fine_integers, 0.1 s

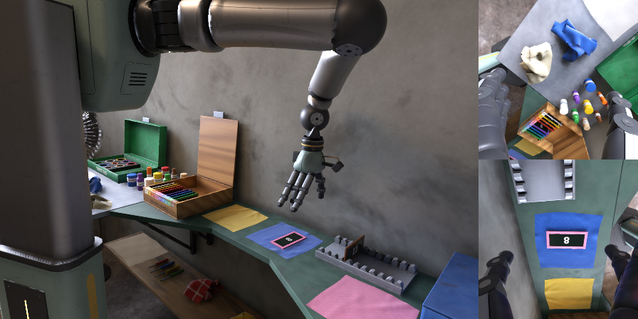R 294 -506 140, 1 0 -100, -90 43 -1, 123, tips 0 -71 145, 23 101 131, 0 70 146, -23 100 132. L 367 371 303, -1 0 -100, 97 25 -1, 126, tips 0 76 145, 23 -74 147, 0 -74 147, -23 -74 147. Base. Camera -543 -585 454, 92 32 -24, 33 -94 2
29432,-50574,13996,-16700,26544,-62,12286,0,-7075,14532,2303,10074,13088,0,6981,14638,-2303,9985,13163,36729,37146,30303,-19149,-24823,70,12610,0,7575,14486,2303,-7409,14653,0,-7409,14652,-2303,-7409,14653,0,0,0

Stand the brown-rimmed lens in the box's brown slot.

28035,-55315,13816,-16688,26565,-131,12339,0,-7089,14524,2303,10334,12838,0,6972,14646,-2303,10377,12771,36744,37154,30312,-19149,-24821,55,12610,0,7576,14485,2303,-7410,14652,0,-7410,14652,-2303,-7410,14652,5,-18,-1
